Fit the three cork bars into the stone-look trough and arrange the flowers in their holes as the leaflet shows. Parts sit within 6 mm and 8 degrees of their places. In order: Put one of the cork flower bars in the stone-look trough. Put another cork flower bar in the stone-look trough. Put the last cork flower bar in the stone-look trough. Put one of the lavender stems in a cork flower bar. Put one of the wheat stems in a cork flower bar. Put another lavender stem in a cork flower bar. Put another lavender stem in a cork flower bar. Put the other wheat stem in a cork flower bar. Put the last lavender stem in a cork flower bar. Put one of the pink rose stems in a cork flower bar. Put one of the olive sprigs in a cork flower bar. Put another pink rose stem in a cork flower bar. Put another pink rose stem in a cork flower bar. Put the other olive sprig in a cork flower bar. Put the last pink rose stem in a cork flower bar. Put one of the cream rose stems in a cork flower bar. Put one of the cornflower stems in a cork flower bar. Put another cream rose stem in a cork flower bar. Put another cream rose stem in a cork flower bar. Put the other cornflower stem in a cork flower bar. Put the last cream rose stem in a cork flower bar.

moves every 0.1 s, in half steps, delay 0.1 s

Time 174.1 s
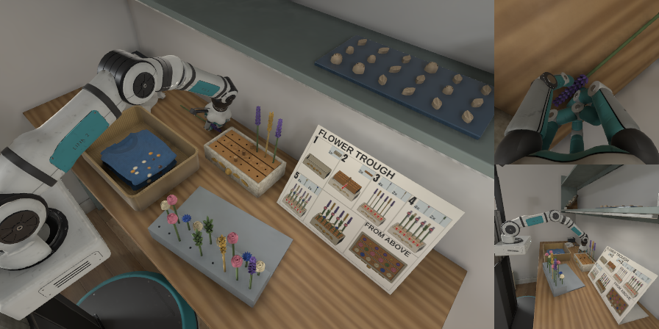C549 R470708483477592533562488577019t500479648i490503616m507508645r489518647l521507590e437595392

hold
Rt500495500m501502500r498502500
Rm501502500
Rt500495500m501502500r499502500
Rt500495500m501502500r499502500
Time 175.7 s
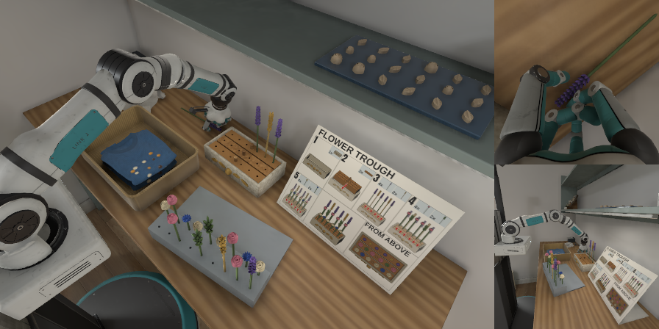C549 R470708483479594528562490578037t500469646i490503616m513517645r484522647l521507590e436594393

R497500493485500490500
R497502495489500494500m501503501
hold
Rm500501501
hold
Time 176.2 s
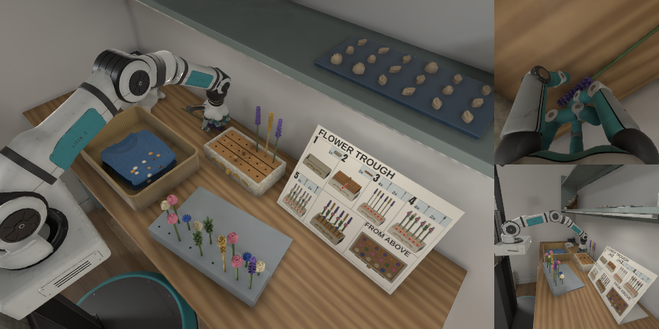C549 R469709482486597518561494579040t500470646i490503616m515522647r484522647l521507590e433596395

R500498498
hold
hold
Rt500503501m499498500r502498500
Rt500504500
Rt500505500m499498500
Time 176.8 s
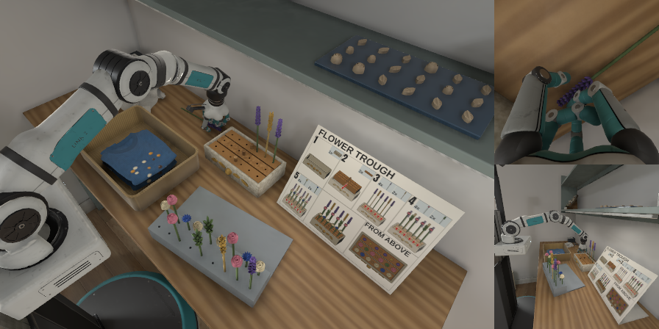C549 R470709482486597518561494579036t500473647i490503616m515521647r485521647l521507590e433596395

Rt500505500m498498500r501498500
Rt500504500m498498500r501498500
Rt500505500m498498500r501498500
Rt500505500m499498500r502498500
Rt500505500m499498500r502498500
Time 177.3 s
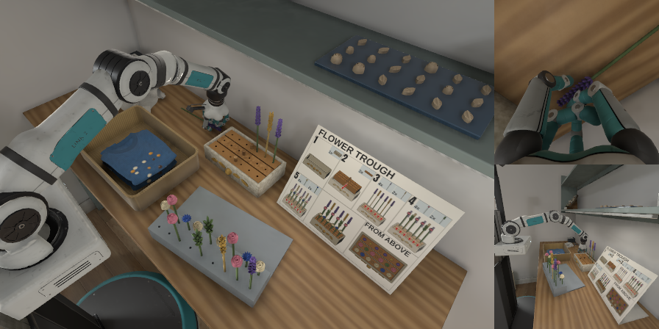C549 R470709482486597518561494579028t500479647i490503616m513518647r487518647l521507590e433596395

Rt500505500m499498500r502498500
Rt500505500m498498500r501498500
Rt500505500m498497500r501497500
Rt500505499r502497500
Rt500506498m498496499
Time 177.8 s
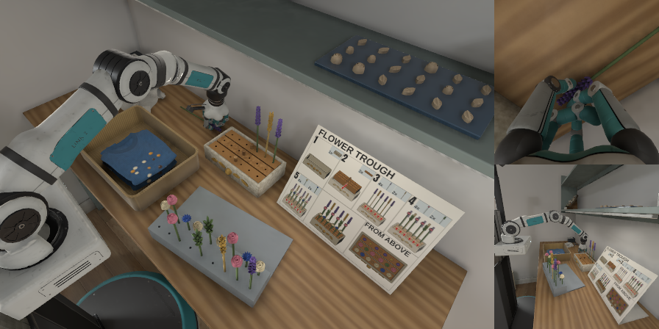C549 R470709482486597518561494579020t500486648i490503616m511516648r488516647l521507590e433596395

Rt500509495r502496498
Rm498495498
Rt500508496r502495498
Rt500507497
Rt500497500m502502500r498502500
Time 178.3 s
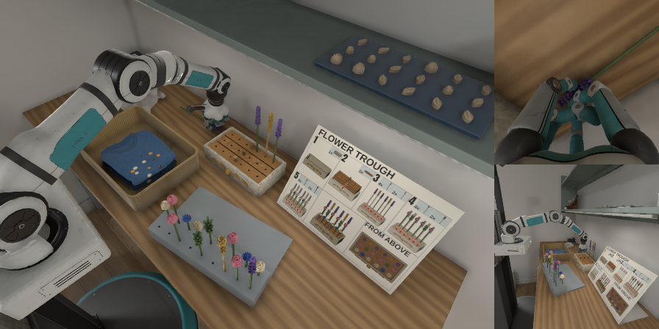C549 R469709482486597518561494579019t500488647i490503616m511517648r489517648l521507590e433596395

Rt500495501
Rt500495501m502502500
Rt500495501m502502500r498502500
Rt500495501m502502500r498502500
Rt500495501
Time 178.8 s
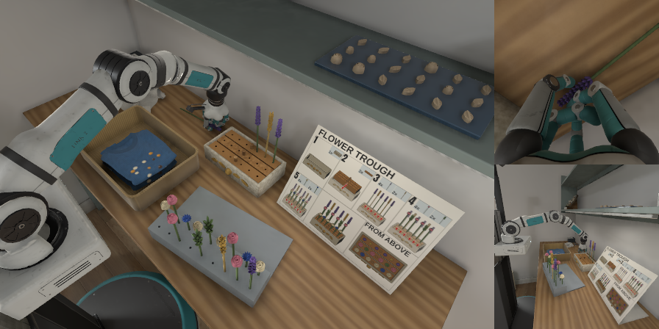C549 R469709482486597518561494579028t500481648i490503616m514520648r487519647l521507590e433596395

Rt500495500r499502500
hold
Rt500498498
Rt500498498
Rt500498498
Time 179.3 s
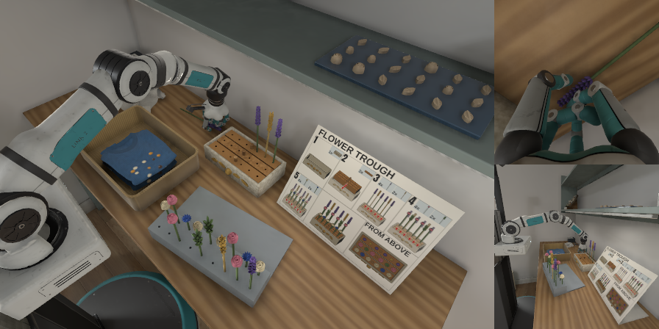C549 R470709482486597518561494579033t500476646i490503616m515520648r486520647l521507590e433596395

Rt500495500r500500501
Rr500499501
Rt500497501
R498496498504498501500
R498494498508498503500t500499501
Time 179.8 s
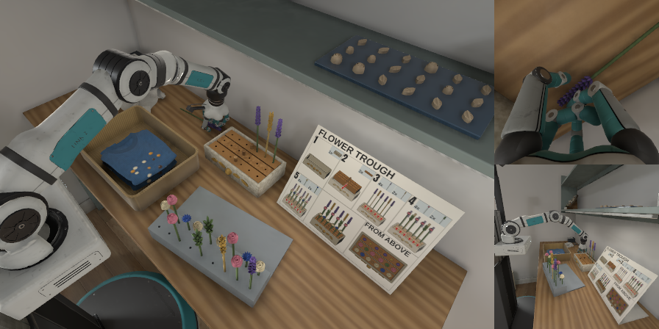C549 R469708482486597519561493579036t500471647i490503616m515520648r486520648l521507590e433595394

R498494500509498507500r500501499
R498496502511496510500t500503499m500500499r499502499
R498498500511496508500t500504499m501501499
R498500498509498505500
Rt500502500
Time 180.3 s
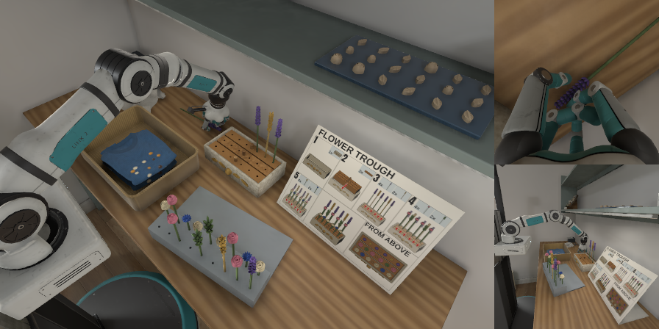C549 R469708483479594527559490580036t500474646i490503616m515521647r485521647l521507590e435595393

hold
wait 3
Rt500503501m498498500r501498500
Rt500504500
Rt500505500r501498500
Rt500505500m499498500r501498500
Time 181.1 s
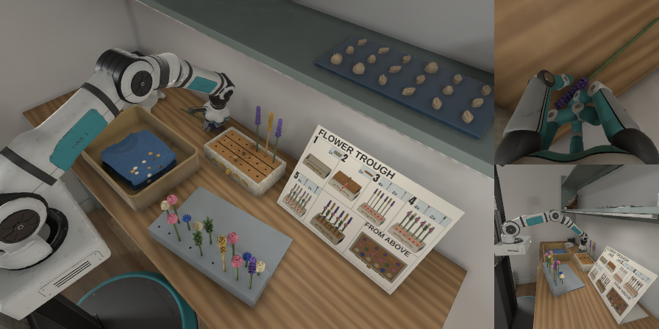C549 R469708483479594528559490580032t500477647i490503616m514520647r486520647l521507590e435595393

Rt500505500m499498500r501498500
Rt500505500m499498500r501498500
Rt500505499m499498500r502498500
Rt500505499m498498500r502498500
Rt500506498m498497500r502497500
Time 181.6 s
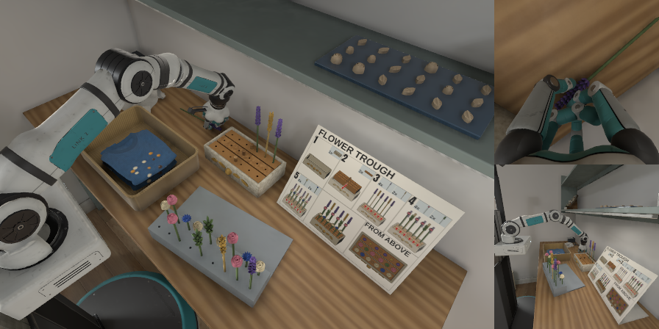C549 R469708483479594528559490580022t500486646i490503616m513517647r487518647l521507590e435595393

Rt500506498
Rm498496499r502496499
Rt500507497m498495498r502495498
R498496498
R498480498m498496498
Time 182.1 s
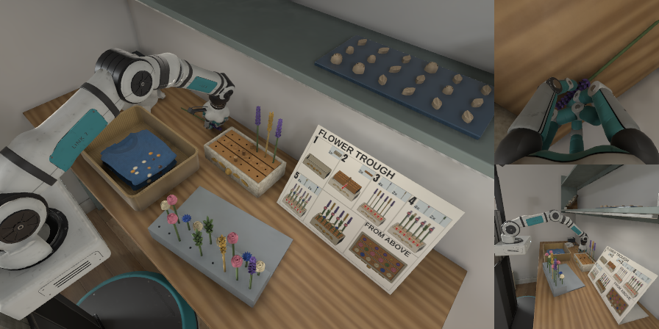C549 R469708483479594528559490580019t500489647i490503616m512517648r488517648l521507590e435594393

R500462498
R501452496500500502500
R501452496
R500462498503498496500
R502472498505496491500
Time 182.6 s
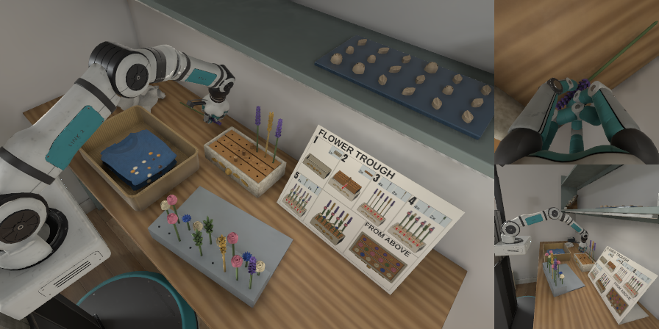C549 R469699483478594527560491580019t500489647i490503616m511517648r488517648l521507590e434589391

R505480497510494483500
R507484497513490478500
R509482495514486474500
R511480495514484472500
R509476495514482470500
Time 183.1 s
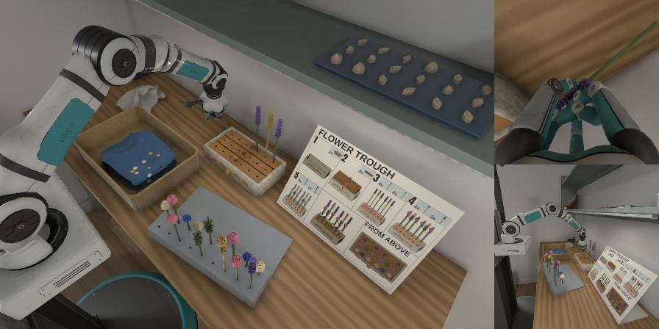C549 R471693483494593536548471583019t500489647i490503616m511517648r488517648l521507590e430577387

R509474495514482470500
R509474493512482469500
R511474492510482469500
R511470492508482469500
R511468492508482469500
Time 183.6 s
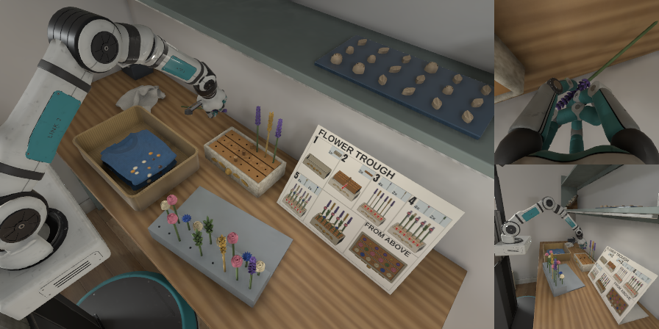C549 R474687482513587548521451584019t500489647i490503616m511517648r488517648l521507590e425568383

R509466491506482471500
R510466489504482470500
R510464489505480468500
R510462489505480468500
R510462487503482468500
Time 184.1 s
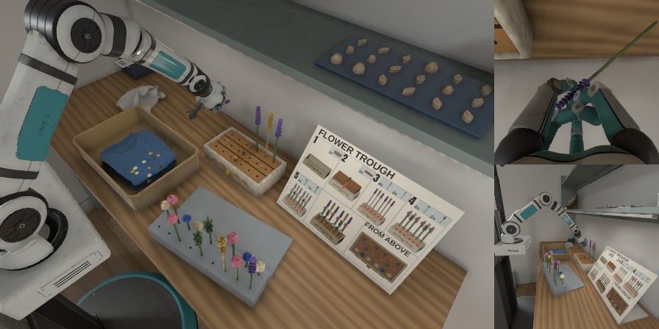C549 R477677481528578556489445583019t500489647i490503616m511517648r488517648l521507590e422560378

R510462485503482468500
R512460484501484468500
R512458484499484467500
R513456482497486467500
R513456480497486465500
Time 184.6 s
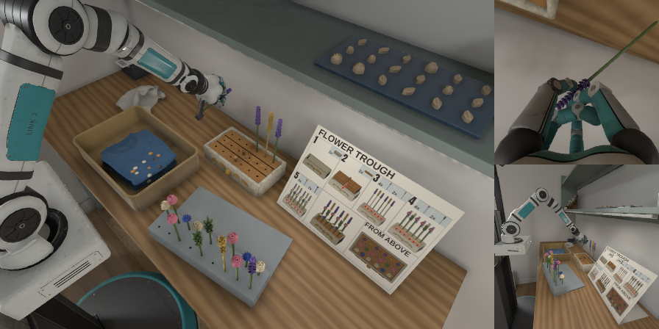C549 R481667478540568562462451578019t500489647i490503616m511517648r488517648l521507590e419555374

R513454478497486465500
R514450476497488465500
R516446474495490465500
R518442470495492465500
R522438463495496465500
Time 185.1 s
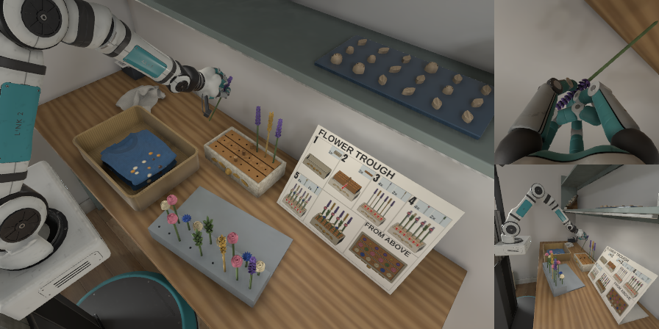C549 R485652472554554565437474574019t500489647i490503616m511517648r488517648l521507590e414548365

R525434453493500465500
R533432440493506467500
R540436429492512471500
R546452422493518477500
R546472420496522485500
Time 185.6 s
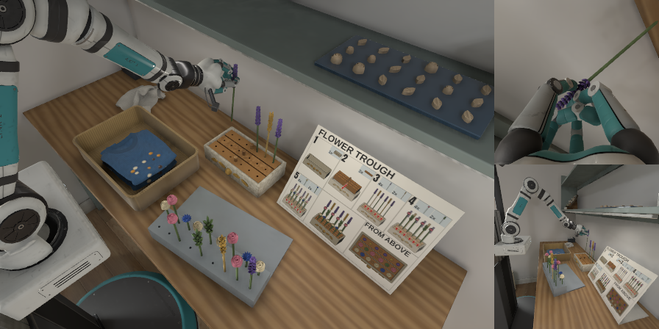C549 R495634456571539558437499577019t500489647i490503616m511517648r488517648l521507590e410541354

R540500429499522494500
R530522444500518500500
R517532466500512500500
R507536483
R501536494502502500500
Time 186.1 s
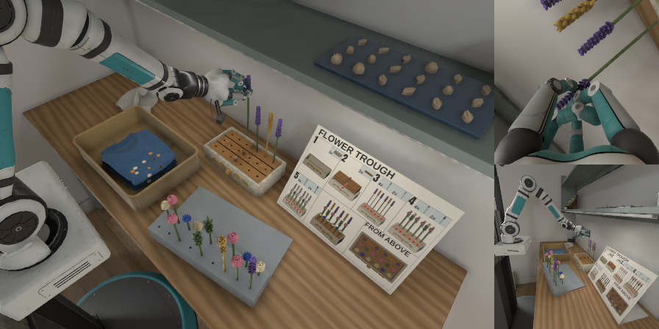C549 R503638441581537546449503586019t500489647i490503616m511517648r488517648l521507590e413542355

R500530498
R500516498
hold
hold
hold
hold
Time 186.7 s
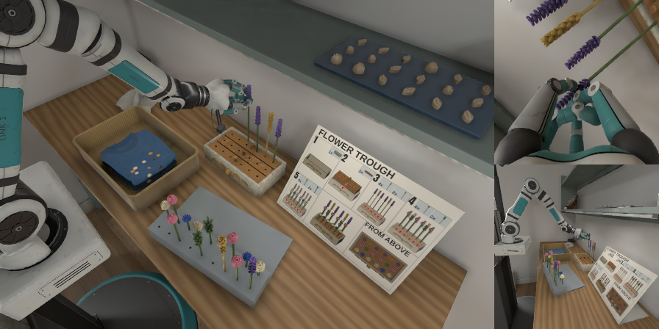C549 R503643441581537546450502586019t500489647i490503616m511517648r488517648l521507590e414544357

R496502497
R494506497
R494508497
R496510497
R498508498
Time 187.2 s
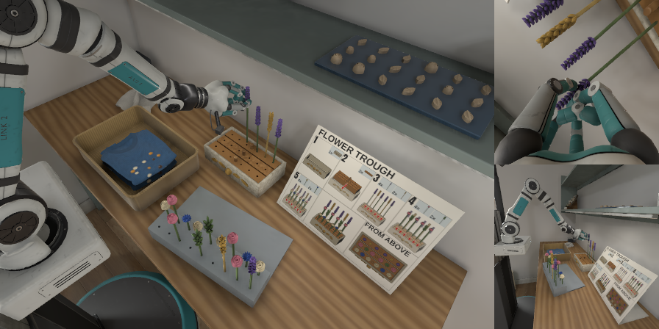C549 R502646441581537546450502586019t500489647i490503616m511517648r488517648l521507590e415544358

R501506496
R501506496
R501506496
R498506498
R498504498
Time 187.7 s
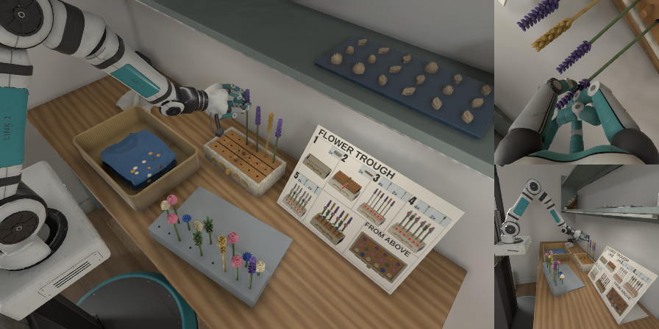C549 R502648441581537546450502586019t500489647i490503616m511517648r488517648l521507590e416545360

hold
R501498496
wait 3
R502502498
R504506499500500502500
R505510497
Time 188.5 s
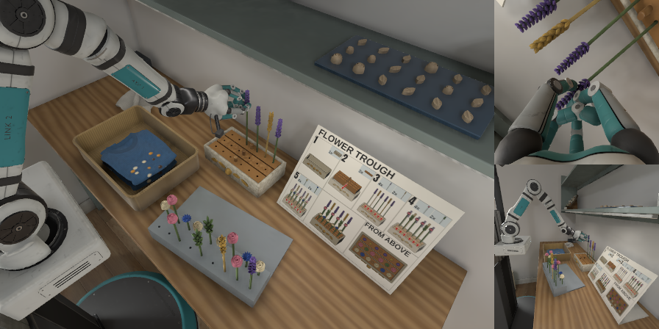C549 R502649441581537546450502586019t500489647i490503616m511517648r488517648l521507590e416546360

R503514496
R501518496502500502500
R501520496
R501520496
R500520498
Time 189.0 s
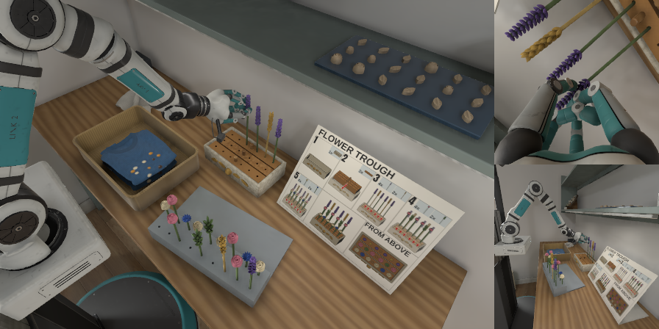C549 R503654441580538546450501586019t500489647i490503616m511517648r488517648l521507590e419548363

R500516498
R500512498
R499508496
R499504496
hold
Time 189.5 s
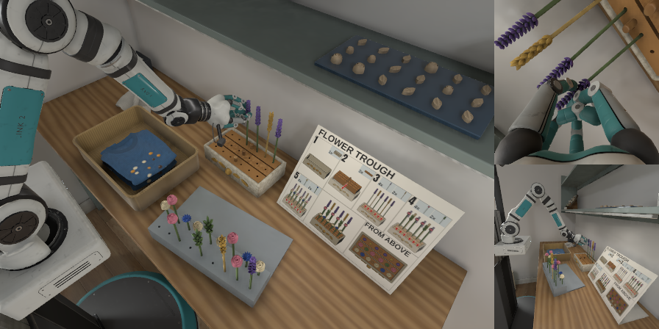C549 R503658441580538546450501586019t500489647i490503616m511517648r488517648l521507590e420550365

hold
Rt500496500m502502500r498502500
Rt500495501
Rt500495501r498502500
Rt500495501m502502500r499502500
Rt500495501m502502500r499502500
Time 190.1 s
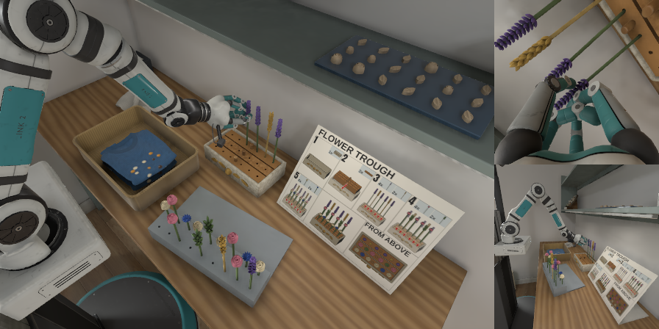C549 R503658441580538546450501586026t500484648i490503616m513518648r486519648l521507590e420550365

Rt500495501m502502500r498502500
Rt500495501m502502500r498502500
Rt500495500m502502500r498502500
Rm502502500r499502500
Rt500499499m501502500r499502500
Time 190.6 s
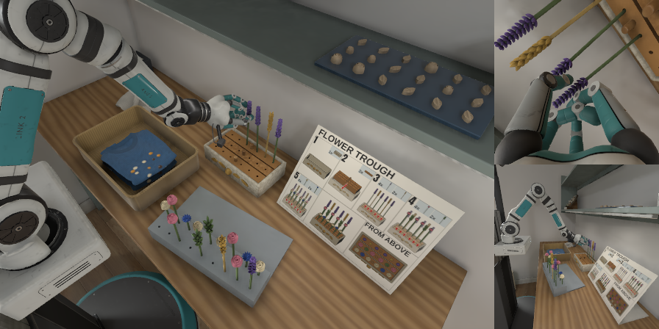C549 R503658441580538546450501586036t500476649i490503616m516521648r484522648l521507590e420550365

Rt500502499m501502500r499502500
Rt500503498m501502499r498502499
R499498496m502502500r498502500
R485496490m501502499r499502499
R470496482r500500499
R463496475
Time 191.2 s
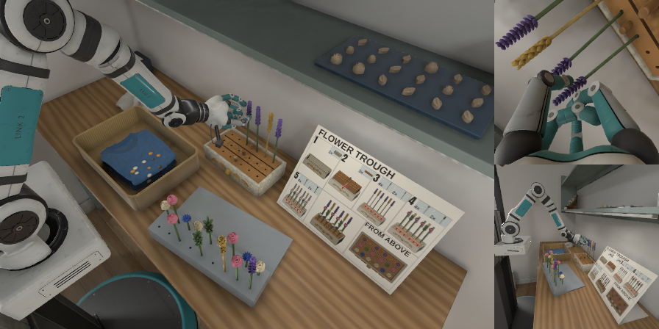C549 R499658440580538546450501586040t500478646i490503616m518524647r482525647l521507590e418549364

R464496471
R473490466498496498500
R486486458496490497500
R503480448494486497500
R516476442494484497500
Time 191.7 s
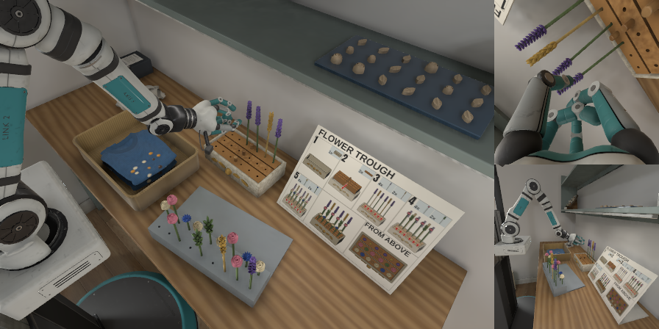C549 R493656431578538550445503584039t500478646i490503616m518525646r482525647l521507590e415545359

R522476443495484495500
R526476445495484495500
R526478447494484497500
R524478447496486497500
R522480449497486495500
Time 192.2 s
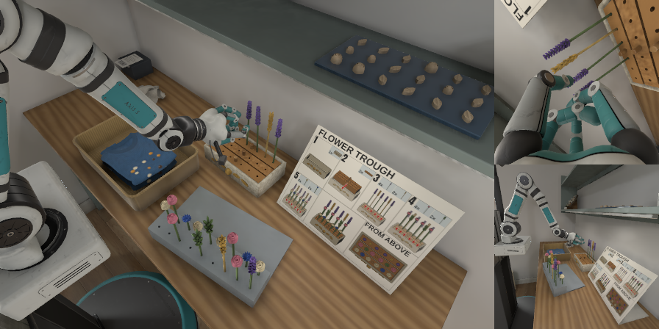C549 R500649415571538560433510573039t500478646i490503616m518525646r482525647l521507590e415539343

R521480451497486495500
R519480450496486497500
R517480450496488497500
R516480448498488498500
R514480445498488498500
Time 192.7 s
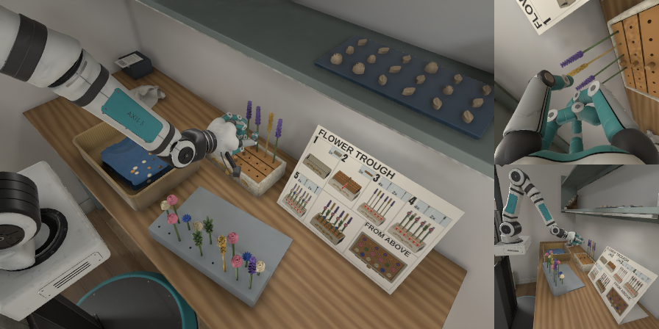C549 R505644402563538567424514563039t500478646i490503616m518525646r482525647l521507590e414536334

R512482443498488498500
R508482443498488500500
R505482438498488500500
R502480432500488500500
R499480425502488500500
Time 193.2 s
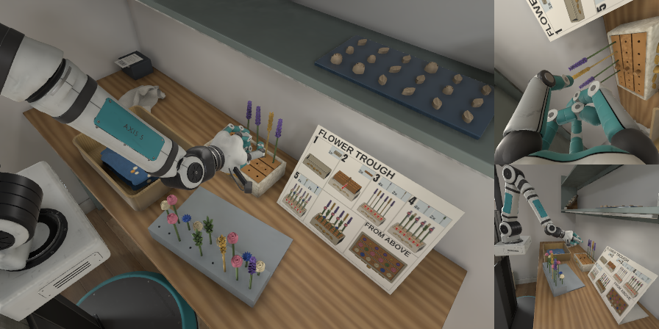C549 R507640387557539573418516555039t500478646i490503616m518525646r482525647l521507590e411535327

R494480418502490502500
R486480411502490502500
R479482404501490504500
R474486401503492507500
R472490401503494507500
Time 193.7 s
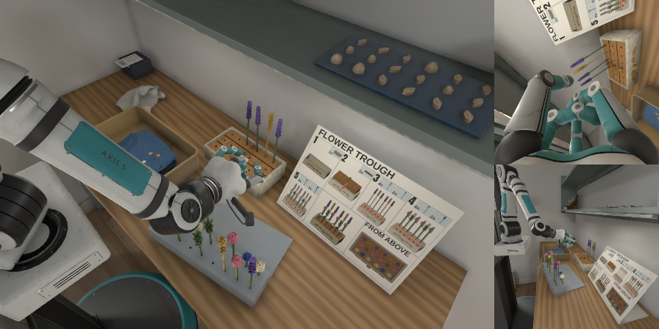C549 R503635363548539579413513547039t500478646i490503616m518525646r482525647l521507590e407534320

R468496400503496507500
R464500402503496508500
R461508404501498510500
R463516406499498510500
R464528410499498510500
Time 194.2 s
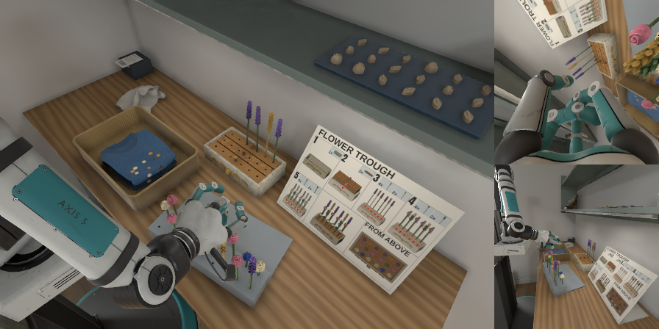C549 R492636333542541581411504545039t500478646i490503616m518525646r482525647l521507590e406534313

R466538412497500510500
R469550417495500507500
R476560426493498507500
R488562446491496505500
R495556467492496503500
